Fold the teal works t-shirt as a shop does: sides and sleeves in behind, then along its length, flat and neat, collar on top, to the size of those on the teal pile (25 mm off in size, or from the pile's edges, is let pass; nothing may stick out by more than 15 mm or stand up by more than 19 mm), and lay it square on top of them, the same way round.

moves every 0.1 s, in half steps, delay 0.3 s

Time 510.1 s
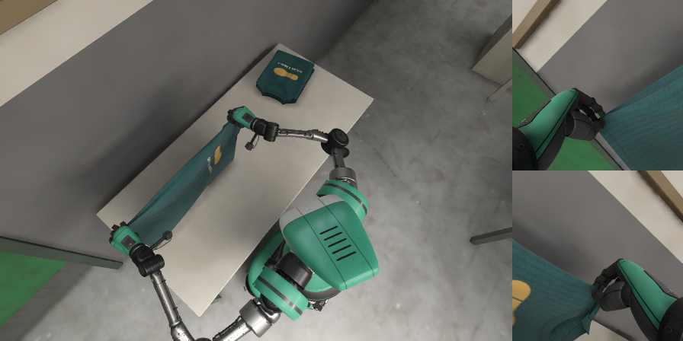C566 R478761419455582536436442551000t515544622i519558625m505558625r488553622l472555609e593772400 L382761300455581536564558449001t518458623i525441626m503442626r487448622l472446609e460756197

R512510491
R504504495 L503504497
hold
hold
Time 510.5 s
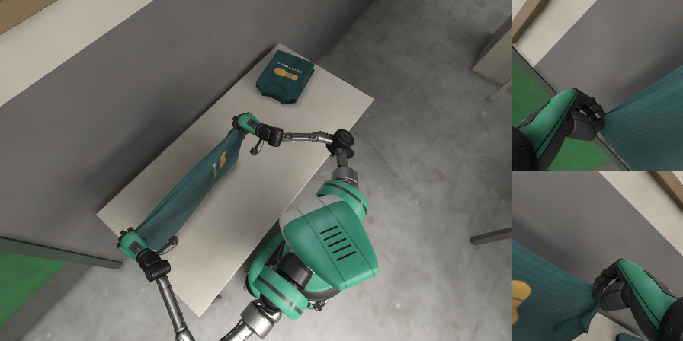C566 R482767415458584535435445553000t515544622i519558625m505558625r488553622l472555609e597772399 L387766296457583534565555448001t518458623i525441626m503442626r487448622l472446609e463756193

hold
L500498500
R499498502 L499498502 B499500500
R498498506 L499498504 B498501500
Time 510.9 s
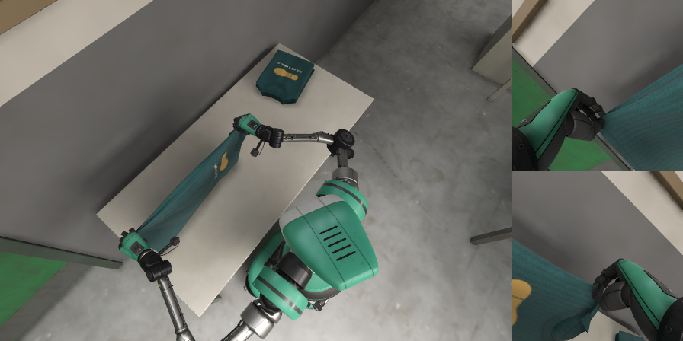C566 R482767415458584534435446553000t515544622i519558625m505558625r488553622l472555609e597772399 L387766296457584534566555448001t518458623i525441626m503442626r487448622l472446609e463756193

R497498508 L496498505 B497502500
R497498508 L495498507 B496502500
R495498509 L495498509 B494502500
R494500511 L494498511 B493503500
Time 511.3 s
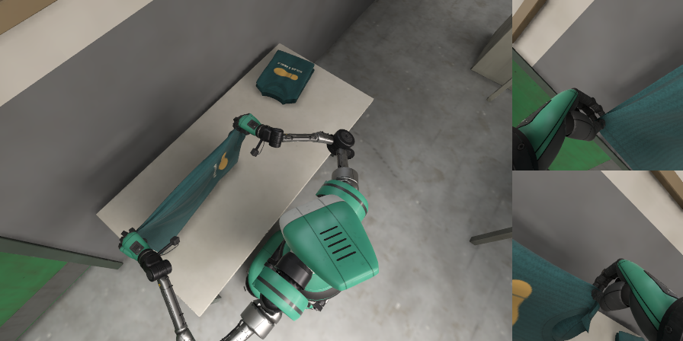C566 R482767415458584534435446553000t515544622i519558625m505558625r488553622l472555609e597773398 L387766297457584534566555448001t518458623i525441626m503442626r487448622l472446609e463756193

R495498515 L493498512 B492503500
R492498516 L493498514 B491504500
R489498517 L491500518 B490504500
R489500517 L489498519 B490505499
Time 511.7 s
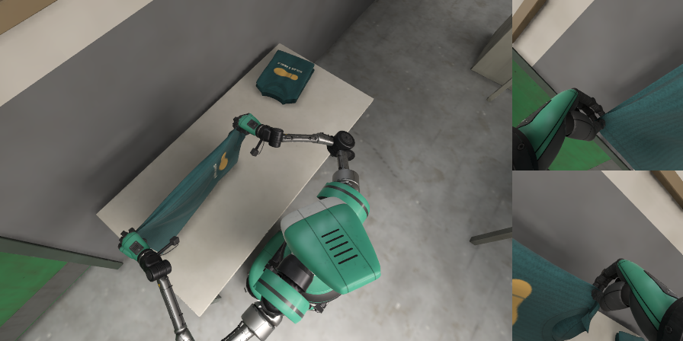C566 R482767415458584534435446553000t515544622i519558625m505558625r488553622l472555609e598773396 L386766296457584534566555448001t518458623i525441626m503442626r487448622l472446609e462757193

R489498519 L488498521 B489505499
R489498524 L487498523 B488505500
R489498526 L489500524 B487505500
R489498526 L489498524500500500500 B486506500
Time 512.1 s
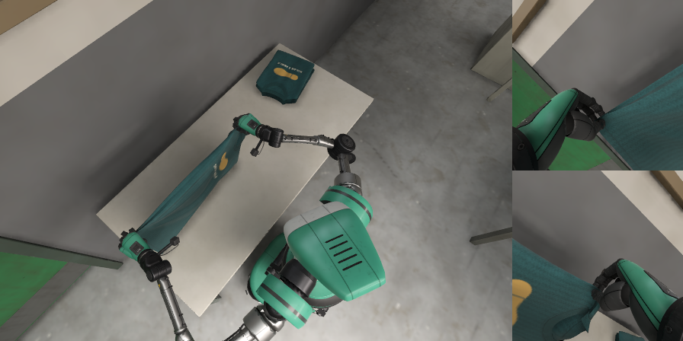C566 R482767415458584534435446553000t515544622i519558625m505558625r488553622l472555609e598773392 L386766296457584534566555448001t518458623i525441626m503442626r487448622l472446609e461758193

R486498527 L487498525e484496528 B485506500
R486498527 L484498526 B485506500
R486498527 L484498526 B485506500
R485498529 L485500529 B485507500
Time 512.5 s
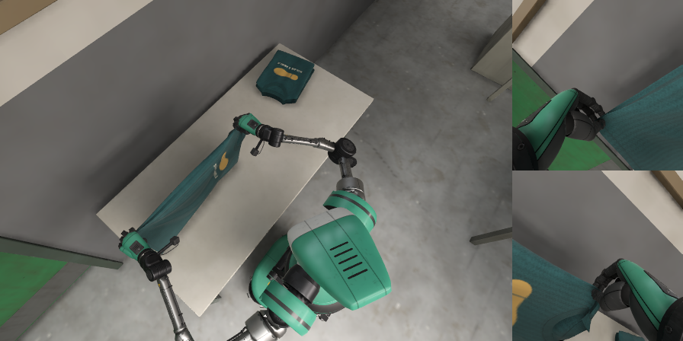C566 R483767415458584534435446553000t515544622i519558625m505558625r488553622l472555609e598774386 L387766297458584534566554448001t518458623i525441626m503442626r487448622l472446609e461758193

R485500531 L485498529 B484507500
R483500530 L485498529 B484507499
R484498528e482492502 L485498529 B484507499
R487496531 L485498531 B484507500
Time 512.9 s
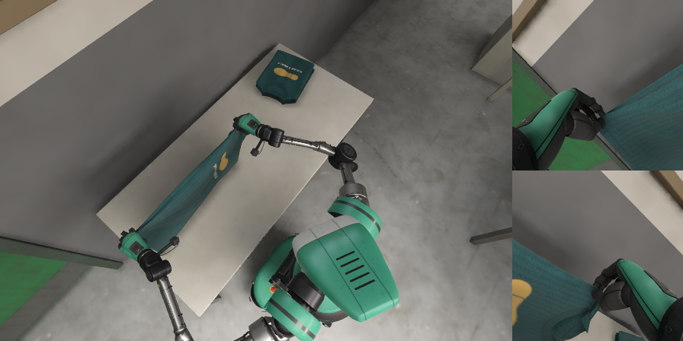C566 R483767415458584534435446553000t515544622i519558625m505558625r488553622l472555609e597774380 L387766296458584534566554448001t518458623i525441626m503442626r487448622l472446609e461758193

R485498531 L485500531 B484507500
R485498531 L484498528 B484506500
R485498529 L485498529 B484506500
R485498529 L485498529 B485506500
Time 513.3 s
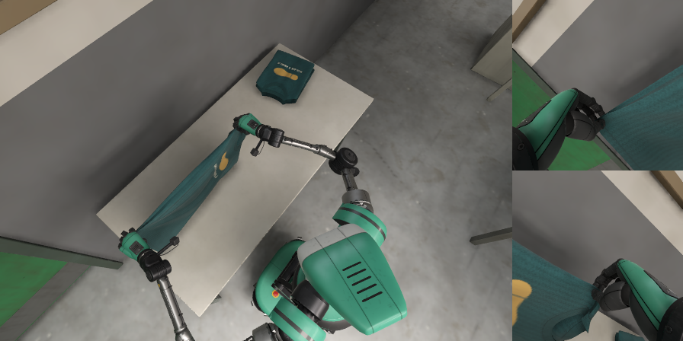C566 R483767415458584534435446553000t515544622i519558625m505558625r488553622l472555609e597773374 L387766296458584534566554448001t518458623i525441626m503442626r487448622l472446609e462759193

R488498528499500502500 L488498528 B485507499
R486498527 L485498524 B486506499
R487500525500500500500 L485500524 B486506500
R487498523 L487498523 B487506500
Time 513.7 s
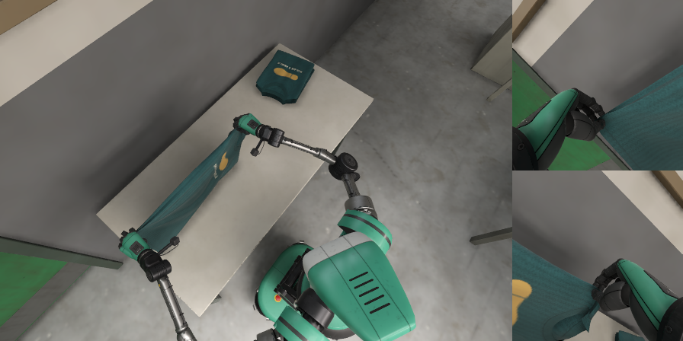C566 R483767415458584534435446553000t515544622i519558625m505558625r488553622l472555609e596772367 L387766296458584534566554448001t518458623i525441626m503442626r487448622l472446609e463759194

R489500524 L489500524 B488506500
R488498521 L489498519 B489505500
R488498521 L489500519e499494521 B489504500
R491498520 L491498518e496490522 B490504500
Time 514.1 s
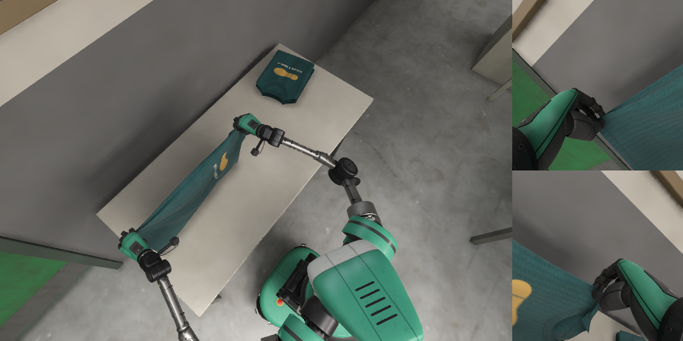C566 R483767415458584534435446553000t515544622i519558625m505558625r488553622l472555609e594771361 L387766296458584534566554448001t518458623i525441626m503442626r487448622l472446609e465759195

R494498517 L494496517 B491504500
R495500513 L493500514 B492503500
R491498512 L493498512 B493503500
R494498511 L495498509 B494502500
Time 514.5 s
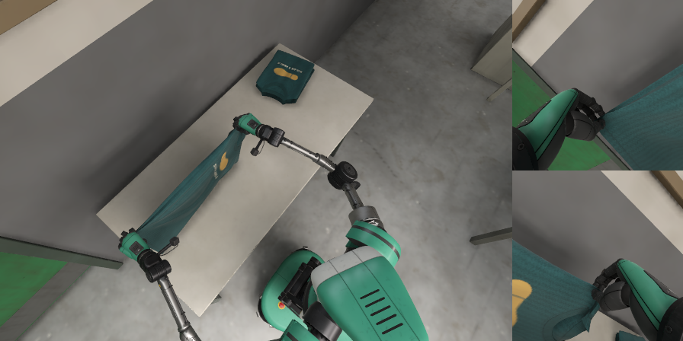C566 R483767415458584534435446553000t515544622i519558625m505558625r488553622l472555609e593770357 L387766296458584534566555448001t518458623i525441626m503442626r487448622l472446609e467758196

R497500509 L497498509 B496502500
R498500506 L498498506 B497501500
R499500504 L499498504 B498501500
L497500501
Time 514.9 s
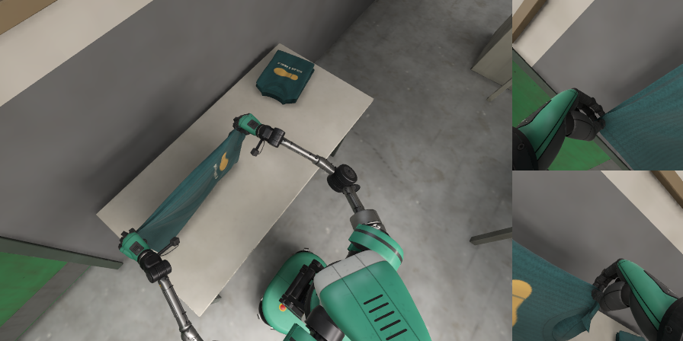C566 R483767415458584534435446553000t515544622i519558625m505558625r488553622l472555609e592769354 L387766296458584535566554448001t518458623i525441626m503442626r487448622l472446609e468758197

hold
R500498500
hold
hold
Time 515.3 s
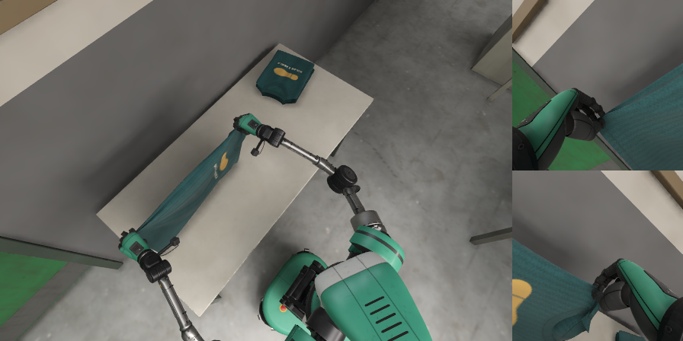C566 R483767415458584534435446553000t515544622i519558625m505558625r488553622l472555609e592769353 L387766296458584535565555448001t518458623i525441626m503442626r487448622l472446609e468758197

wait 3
R500496500 L500496500
R500484500501500503500 L500484500501500503500
R500468500504500506500 L500468500504500506500
R501456503506500506500 L498456499506500506500
R501448504508500507500 L498450499505500508500
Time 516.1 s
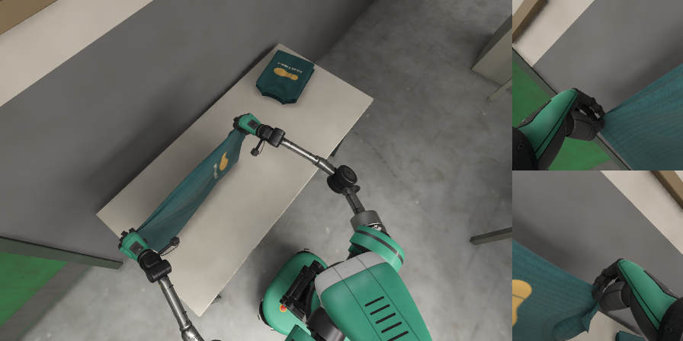C566 R483766415458584534435446553000t515544622i519558625m505558625r488553622l472555609e592769353 L387766296458584535565555448001t518458623i525441626m503442626r487448622l472446609e468757197

R498442506507500509500 L496444501507500509500
R496440505509500512500 L495438502507500509500
R496436505509500512500 L495436502509500512500
R494434506509500510500 L494434504509500512500
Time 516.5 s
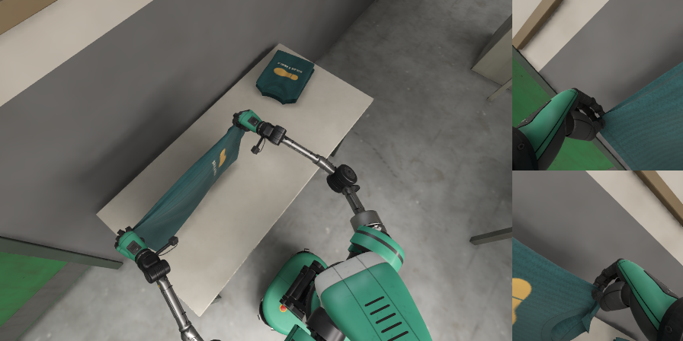C566 R482757416454580538438440550000t515544622i519558625m505558625r488553622l472555609e591766354 L386757297453580538562560450001t518458623i525441626m503442626r487448622l472446609e468755197

R493432508509500510500 L492432505509500512500
R491432507510500512500 L492432505509500510500e503478514
R491436507510500512500 L489438507509500510500m502511495e502474518
R491438507509500512500 L488438509509500512500
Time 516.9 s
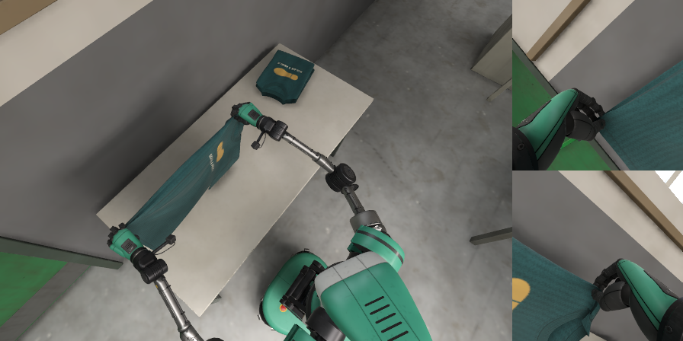C566 R480742418447573543443432546000t515544622i519559625m505558625r488553622l472555609e587762353 L384741298447573543557569454001t518457623i525441626m503442626r487448622l472446609e468752200

R490444509507500509500 L490444509507500511500
R490446509507500509500 L491446507507500509500
R491454507506500506500 L491454507508500507500
R494462504506500506500 L492462505506498506500
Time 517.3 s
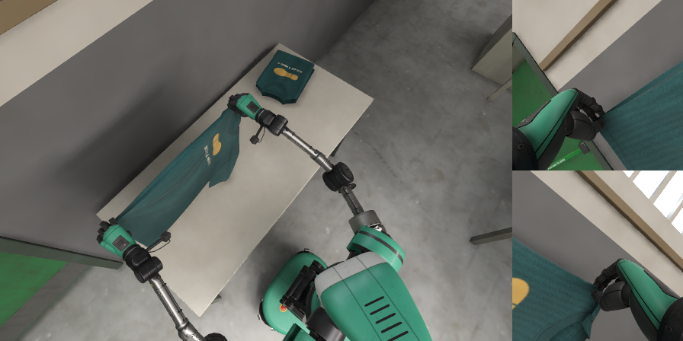C566 R478730419442567547448425542000t515545622i519559625m505558625r488553622l472555609e583757352 L382730300442567547552574458001t518457623i525441626m504441626r487448622l472446609e469747204

R497478503 L495478502
L499492502501500503500
hold
L501500498
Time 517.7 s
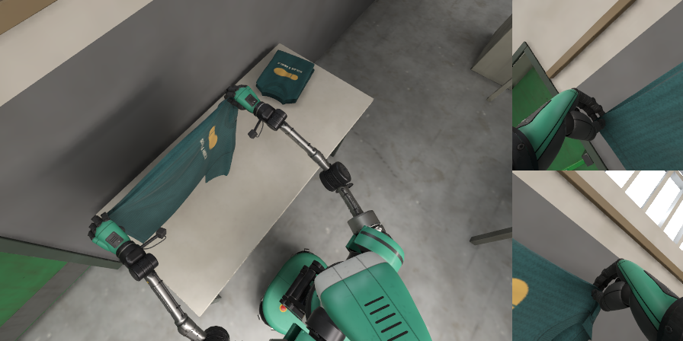C566 R476721421439562549451421538000t515545622i519559625m505558625r488553622l472555609e580753350 L380721301439562549548579461001t518457623i525441626m504441626r487448622l472446609e470745208

hold
B501500500
B504500500
B509500500
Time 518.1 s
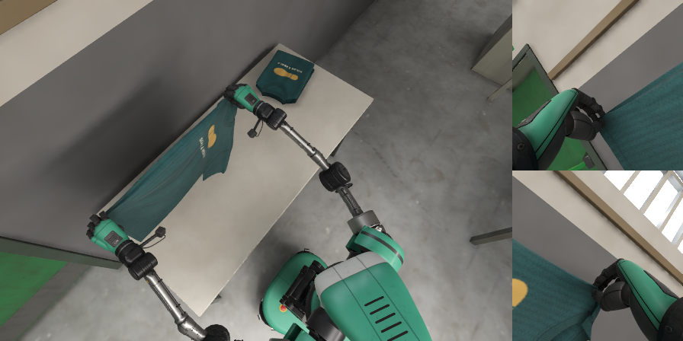C566 R476721421439562549452421538000t515545622i519559625m505558625r488553622l472555609e580753350 L380720301439561549548579461001t518457623i525441626m504441626r487448622l472446609e470745208

B515500500
B520500500
B524500500
B528500500
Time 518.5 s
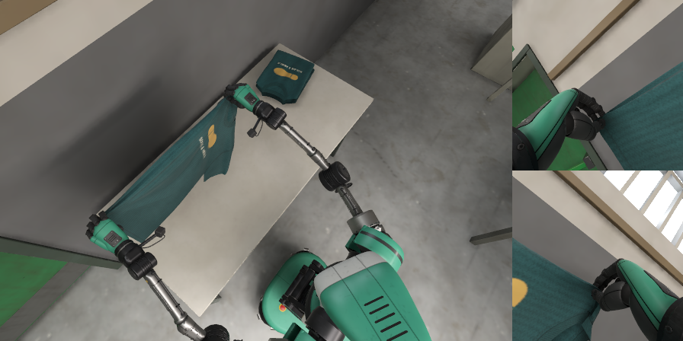C566 R475720422438561550452421538000t515545622i519559625m505558625r488553622l472555609e577753352 L379720302438561550548579462001t518457623i525441626m504441626r487448622l472446609e467745210

B531500501
L500498500 B534500501
B535500500
B536500500
